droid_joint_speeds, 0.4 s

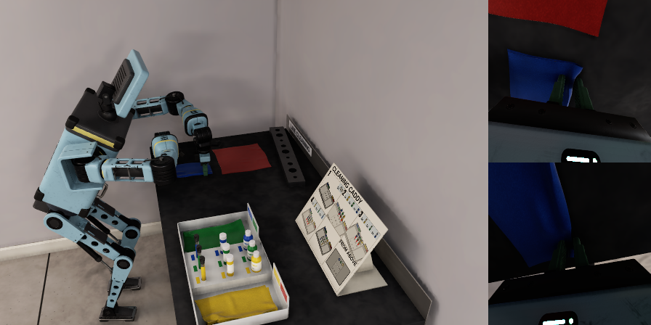R joints 126 20 -94 122 -88 83 -85, 362 -21 14, 0 5 -100, 12 -99 -5, 15. L joints 129 8 -102 78 -80 83 -104, 542 3 13, -1 4 -100, 12 -99 -4, 20. Torso joints 341. Base. Camera 648 -1870 1216, 4 85 -53, 100 -6 -2

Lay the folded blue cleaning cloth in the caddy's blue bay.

[0.00, -0.04, 0.00, -0.02, 0.00, 0.00, 0.02, 0.94, 0.00, 0.04, 0.00, 0.05, -0.01, -0.02, 0.00, 0.92, 0.000, 0.000, 0.000, 0.000]
